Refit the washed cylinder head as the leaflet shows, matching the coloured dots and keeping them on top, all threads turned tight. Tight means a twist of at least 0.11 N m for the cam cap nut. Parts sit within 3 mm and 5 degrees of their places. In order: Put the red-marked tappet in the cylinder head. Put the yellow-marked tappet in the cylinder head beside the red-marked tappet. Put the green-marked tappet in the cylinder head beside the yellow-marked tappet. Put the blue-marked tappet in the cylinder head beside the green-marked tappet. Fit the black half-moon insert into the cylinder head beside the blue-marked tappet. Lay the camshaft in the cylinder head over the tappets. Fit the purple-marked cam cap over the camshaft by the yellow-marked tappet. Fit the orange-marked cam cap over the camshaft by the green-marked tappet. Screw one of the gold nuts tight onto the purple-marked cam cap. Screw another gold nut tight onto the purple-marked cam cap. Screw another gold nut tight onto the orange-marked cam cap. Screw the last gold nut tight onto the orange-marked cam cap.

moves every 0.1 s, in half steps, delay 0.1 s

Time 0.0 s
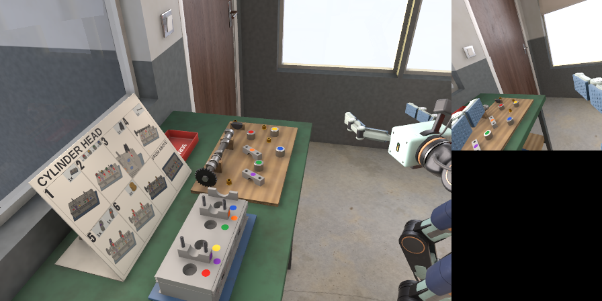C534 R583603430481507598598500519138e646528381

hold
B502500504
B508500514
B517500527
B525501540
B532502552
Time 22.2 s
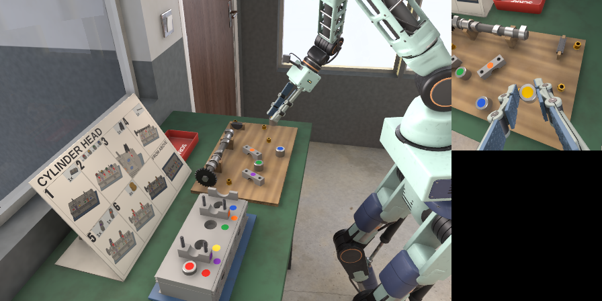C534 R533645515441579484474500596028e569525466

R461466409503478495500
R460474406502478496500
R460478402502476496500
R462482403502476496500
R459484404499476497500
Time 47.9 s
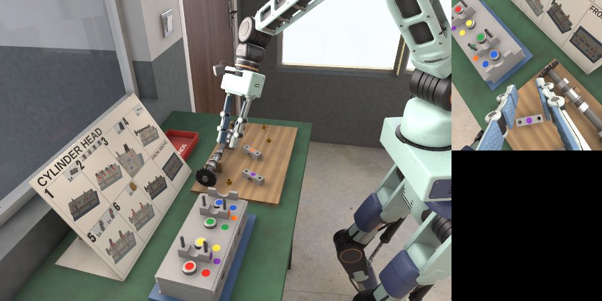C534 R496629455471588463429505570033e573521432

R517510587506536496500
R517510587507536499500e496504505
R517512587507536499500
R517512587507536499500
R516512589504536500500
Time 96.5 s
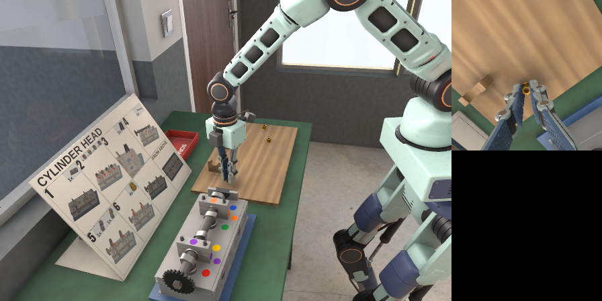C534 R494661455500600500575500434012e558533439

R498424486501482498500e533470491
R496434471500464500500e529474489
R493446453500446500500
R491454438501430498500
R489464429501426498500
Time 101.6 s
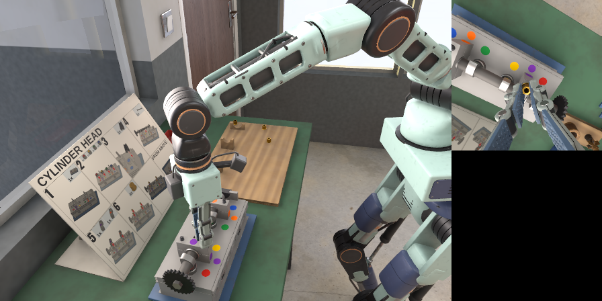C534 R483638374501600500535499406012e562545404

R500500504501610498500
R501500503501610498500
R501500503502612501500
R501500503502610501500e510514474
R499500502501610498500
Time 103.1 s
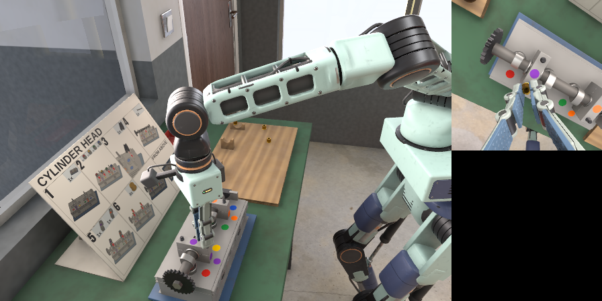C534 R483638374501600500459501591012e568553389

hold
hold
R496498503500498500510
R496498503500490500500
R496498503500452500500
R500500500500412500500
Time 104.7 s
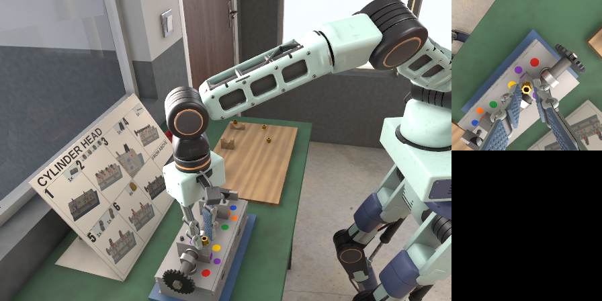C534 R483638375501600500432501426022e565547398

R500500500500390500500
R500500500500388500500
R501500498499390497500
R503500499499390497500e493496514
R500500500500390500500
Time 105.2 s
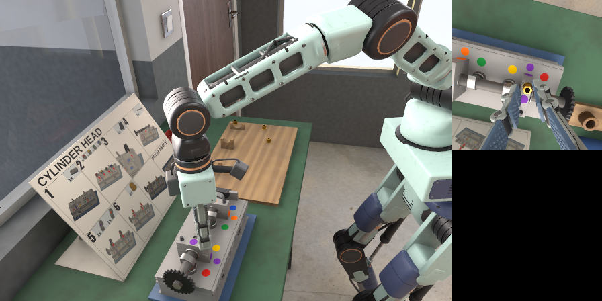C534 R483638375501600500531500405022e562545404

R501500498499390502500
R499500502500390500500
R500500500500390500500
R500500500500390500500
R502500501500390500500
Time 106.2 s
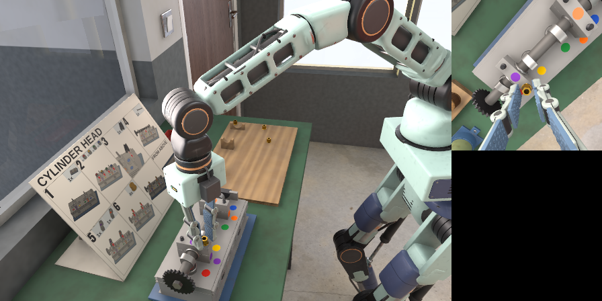C534 R483638375501600500567500574022e557543414

R500500500500390500500
R500500500500390500500
R500500500498396499500
R500502500498434499500
R500502500500476500478
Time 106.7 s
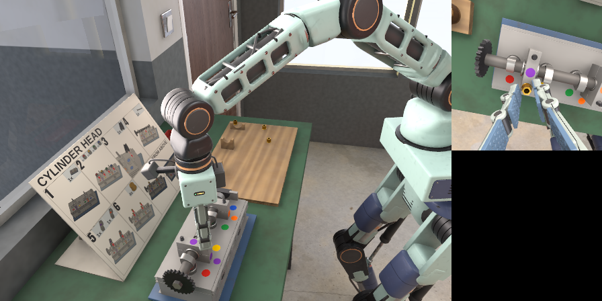C534 R483638375501600500472500596022e554544420

hold
R500500500500510500500
R500500500500548500500
R500500500500590500500
R500500500500608500500e515496474
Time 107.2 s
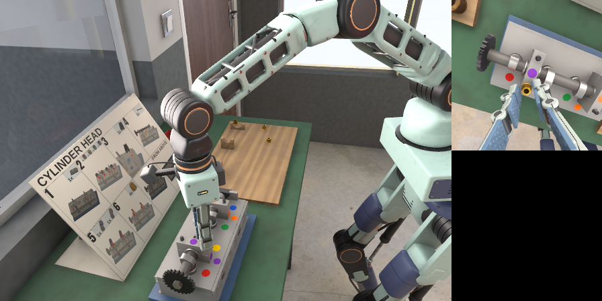C534 R483638375501600500476500597022e554544420

R500500500500610500500
R500500500502610501500
R500500500502610501500
R499498502503610499500
R499498502501612498500
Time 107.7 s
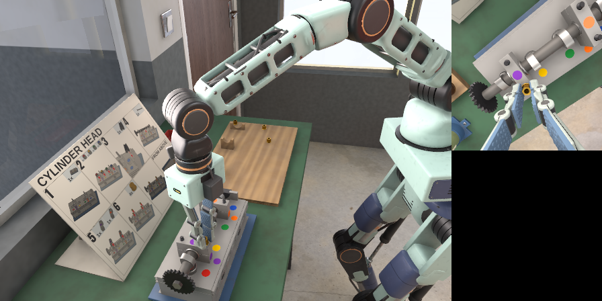C534 R483638375500600500571500571013e558543414

R499498502502612501500
R499498502502612501500
R499498502500610500500
R499498502500610500500
R499498502502610501500
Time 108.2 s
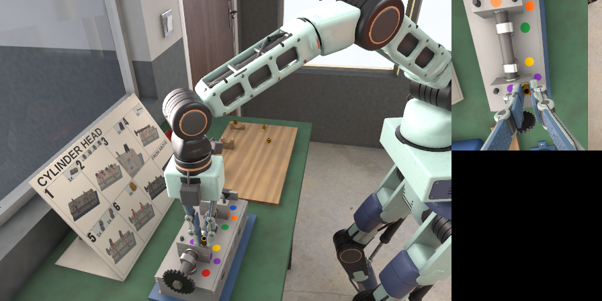C534 R483638374501600500596499473013e560544409

R499498502502610501500e511506472
R499498502500610500500
R499498502502612501500
R499498502503612499500
R499498502500610500500
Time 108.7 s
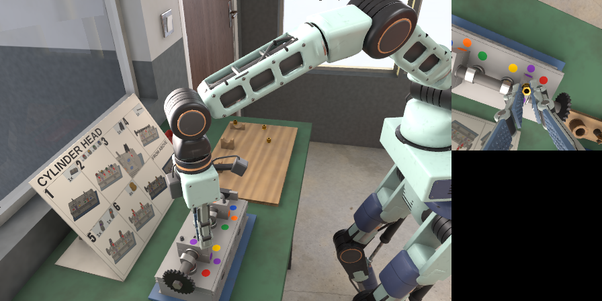C534 R483638374501600500525500403013e563545403

R498498504502610501500
R498498504502610501500
R498498504502612501500e511512476
R498498504502610501500
R498498504502612501500
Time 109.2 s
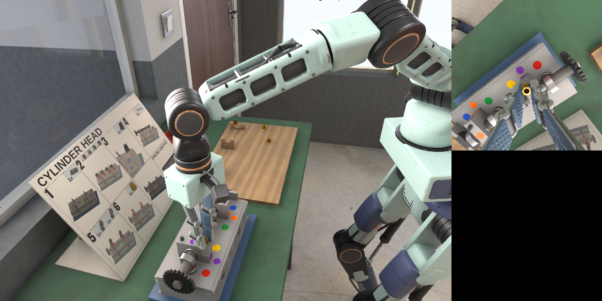C534 R483639374501600499429500429013e565548398

R498498504502612501500
R498498504502612501500
R498498504502610501500
R498498504502610501500e506516478
R496496503502610501500
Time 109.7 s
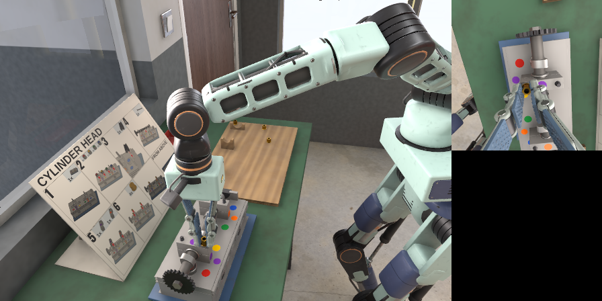C534 R483639374501600499404501526013e567550393

R496496503502610501500
R496496503500604500500
R496496503500564500500
hold
hold
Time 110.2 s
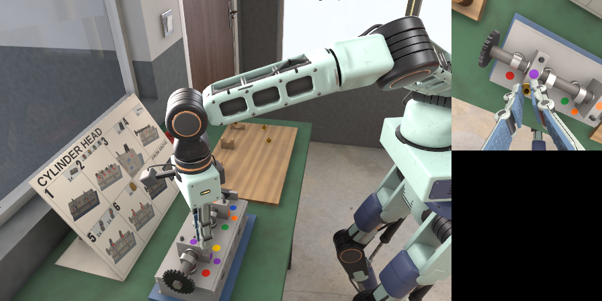C534 R483639374501600499461501592013e568554389

hold
R496496503502498501510
R496496503502490501508
R498496504500456500500
R502502501500418500500e498490508
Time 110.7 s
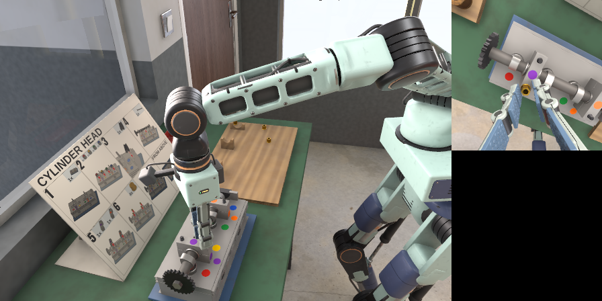C534 R483638375501600500456500590021e568554389

R502502501500398500500
R501502498500394500500
R500500500498396499500
R500500500498396499500e496490514
R500500500500396500500
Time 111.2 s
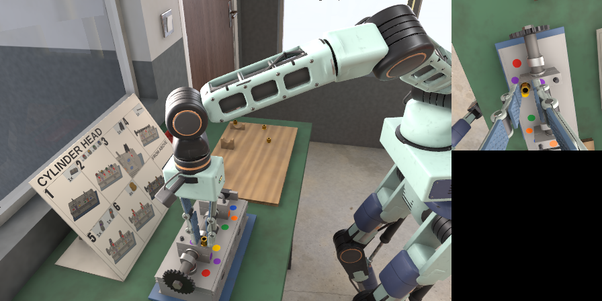C534 R483638375501600500401501517021e566551393

R503502499500394500500
R500500500500394500500
R500500500500396500500
R500500500500396500500
R500500500500396500500
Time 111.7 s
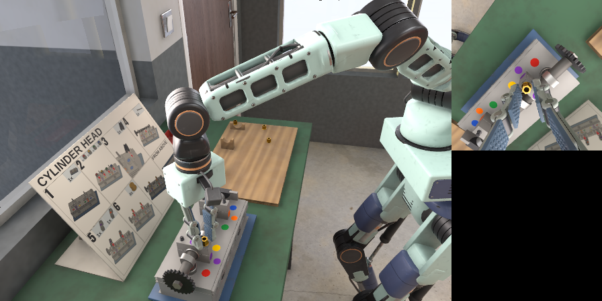C534 R483638375501600500432501427021e565548397

R500500500500396500500
R500500500498396499500e493496514
R500500500499396497500
R501500498500396500500
R500500500500394500500
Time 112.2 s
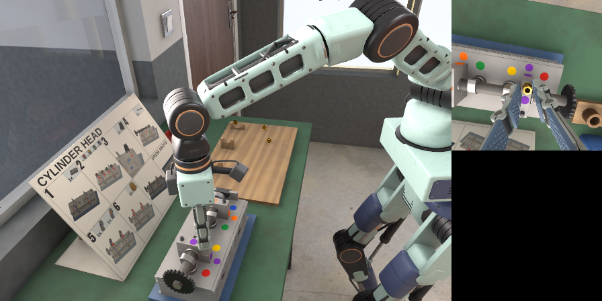C534 R483638375501600500524500403021e563546402

R502500501500394500500
R500500500500396500500
R500500500500396500500
R500500500500396500500
R500500500500398500500
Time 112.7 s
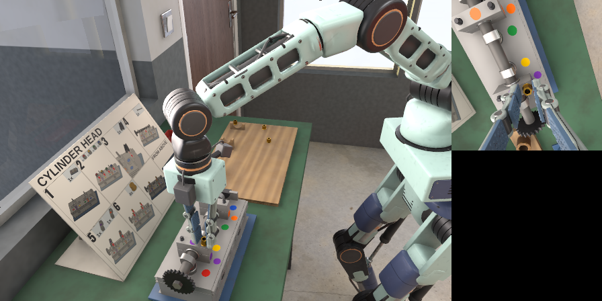C534 R483638375501600500594500467021e560544408

R501500498500396500500e491498514
R501500498498394499500
R500500500498394499500
R499500502500396500500
R500500500500396500500
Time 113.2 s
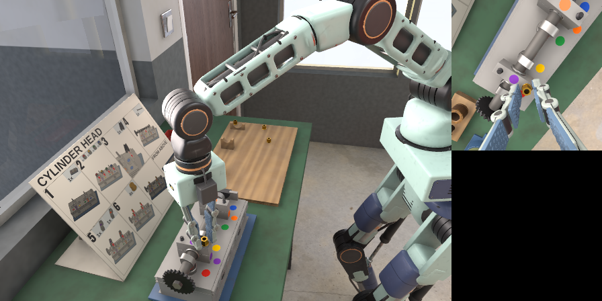C534 R483638375501600500579499561021e558543413

R501500498500404500500
R500500500500438500500
R500500500500476500478
R500500500500496500500
R500500500500510500500
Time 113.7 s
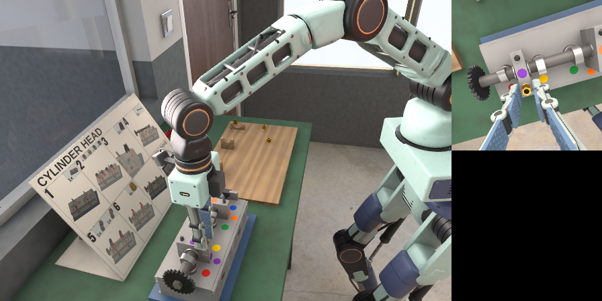C534 R483638375501600500533500595018e556544417

R500500500500550500500e508498484
R500500500500590500500
R500500500500606500500
R500500500500610500500
R500500500502612501500
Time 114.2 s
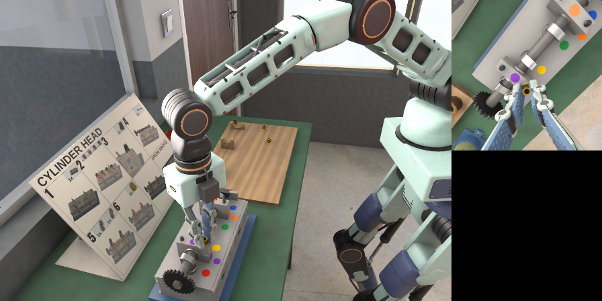C534 R483638375501600500584499554012e557543413

R500500500502610501500
R500500500500610500500
R500500500500610500500
R499500502502610501500
R499500502500610500500e510508474
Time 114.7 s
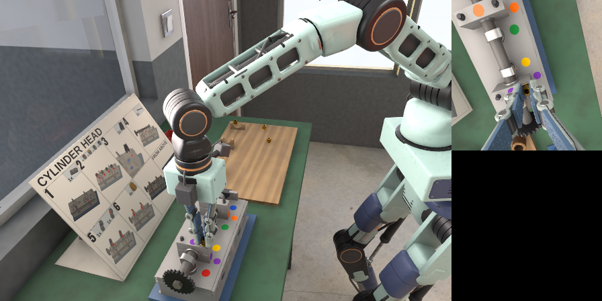C534 R483638375501600500589499454012e560544408

R497500501500610500500
R497500501502610501500
R497500501502610501500
R497500501502610501500
R496500503502610501500
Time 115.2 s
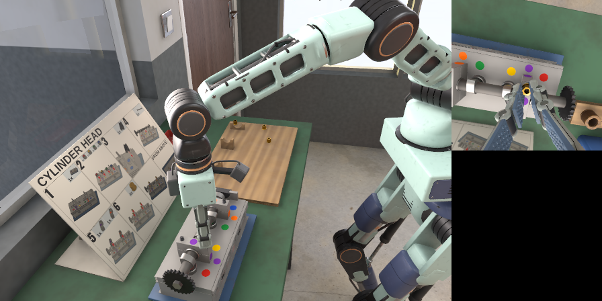C534 R483639374501600500505500400012e563545402

R496498503502610501500
R496498503502610501500
R496498503502610501500
R498498504502610501500e509514476
R498498504502610501500
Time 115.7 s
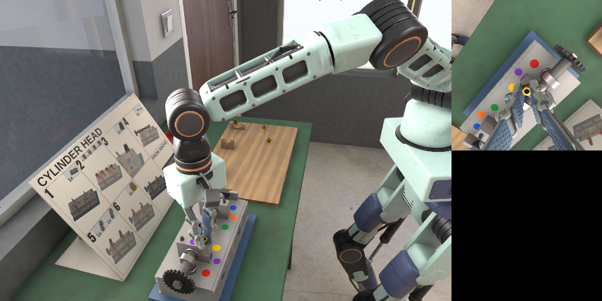C534 R483639374501600499417501445012e565548397

R498498504502612501500
R497498505502610501500
R497498505502610501500
R497498505503610499500
R498498504503610499500
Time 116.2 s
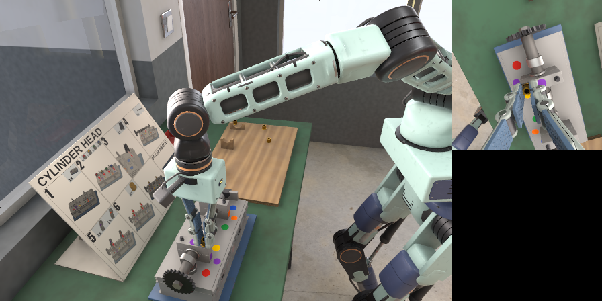C534 R483639374501600499411501545012e567551392

R498498504502604501500e507516481
R498498504502574501500
R498498504502542501500
R498498504502528501500
R498498504502526501500
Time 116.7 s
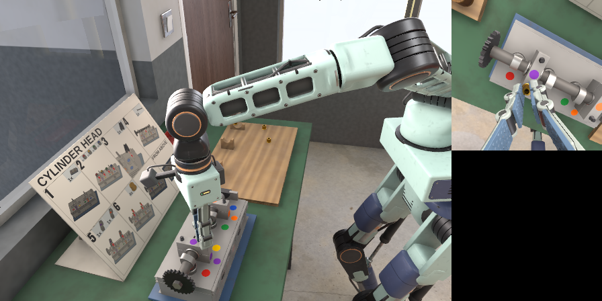C534 R483639374501600500460501592012e568554389

R498498504502526501500
R497498505502526501500e502510490
R499498506502526501500e505526476
R498498508502526501500e510560456
R497496505502518501500e510572456
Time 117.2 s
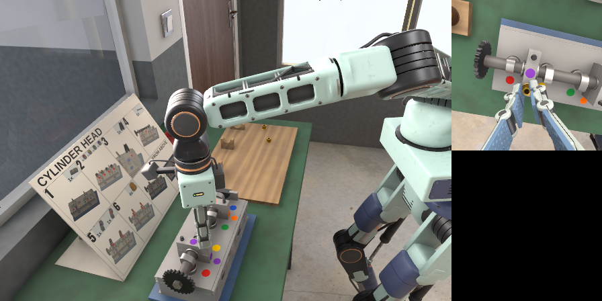C534 R483639374501600499485501599012e569557386

R498496504
hold
hold
R498496504502498501510
R498496504502490501500
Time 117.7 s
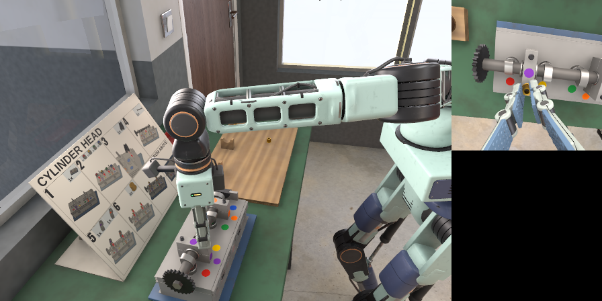C534 R483639374501600500490501600012e570566380

R498496504500452500500
R500502500500412500500e501494503
R500502500500394500500
R502502501500390500500
R499500502500390500500e498486508
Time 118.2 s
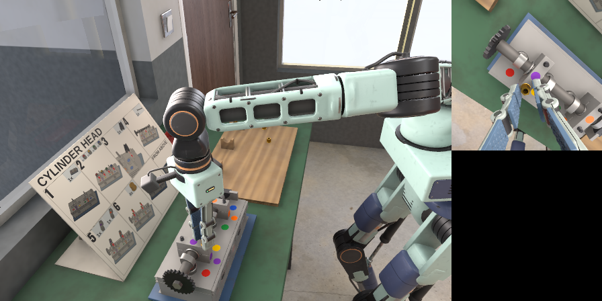C534 R483639375501600500431501573022e570565381

R500500500500390500500
R501500498500390500500
R500500500500390500500e501488507
R500500500500390500500
R500500500500390500500
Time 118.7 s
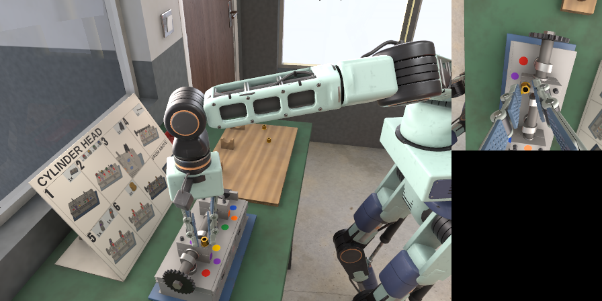C534 R483639375501600500403501477022e569560383

R500500500500390500500e498486510
R502500501500388500500
R501502498500388500500
R500498500500390500500e494486513
R499498502500390500500
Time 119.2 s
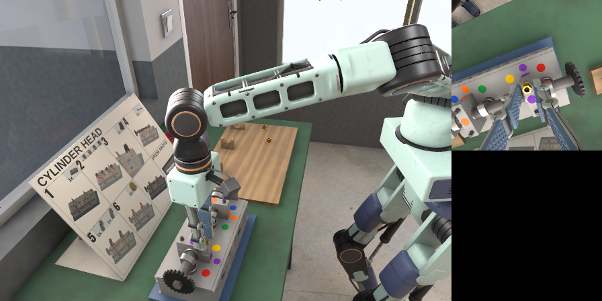C534 R483639375501600500471500404022e568556387

R500500500500388500500
R500500500501390498500e494490513
R500500500501390498500
R501502498500390500500
R500500500500390500500e498486514
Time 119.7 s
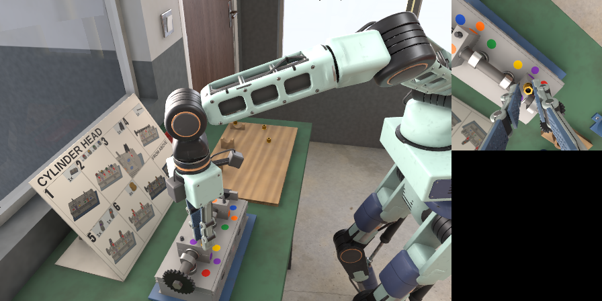C534 R483639375501600500569499427022e567553391

R502500501500390500500
R501500498498390499500
R500498500498390499500e494490517
R499500502500390500500
R500500500500390500500
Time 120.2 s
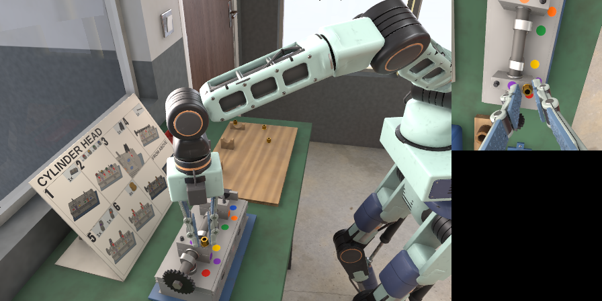C534 R483639375501600500597499523022e565549395

R500500500500390500500
R500500500500390500500e495492515
R501500498500390500500
R500500500500388500500
R500500500498398499500
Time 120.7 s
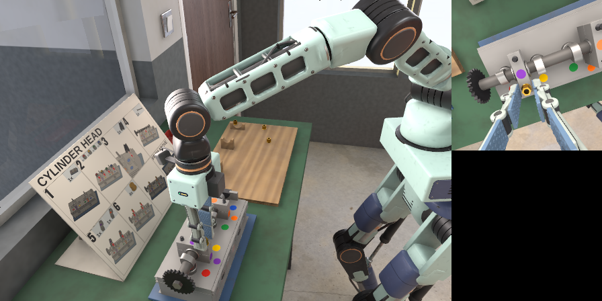C534 R483639375501600500529499596022e563546400

R500500500498436499500
R500500500500476500478
hold
R501500498500510500500e504502491
R499500502500548500500e508504484
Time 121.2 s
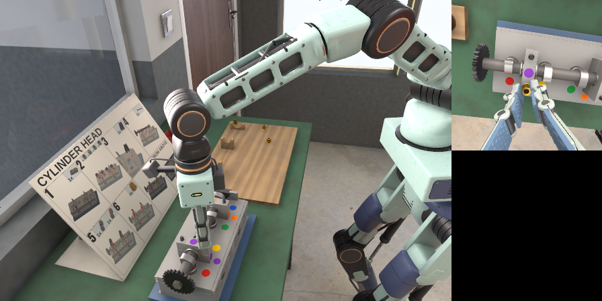C534 R483639374501600500490500600013e562545404

R499500502500590500500
R499500502502608501500
R499500502502610501500
R499500502502610501500e510512478
R499500502502612501500
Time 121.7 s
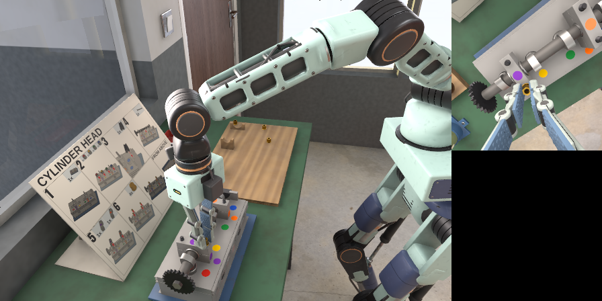C534 R483639374501600500569500572012e564546399

R499500502502610501500
R498498504500610500500e508512479
R498498504500610500500
R498498504502610501500
R496498503503610499500
